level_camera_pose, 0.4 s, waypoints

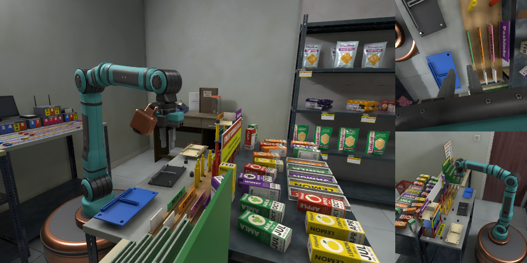R -106 233 748, 0 100 0, 93 0 -36, 24. Base. Camera 458, 0 24 97, 100 -1 0
R473558437500600500593500464024 B500500500

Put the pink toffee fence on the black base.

R473558437500600500594500465024 B508491500
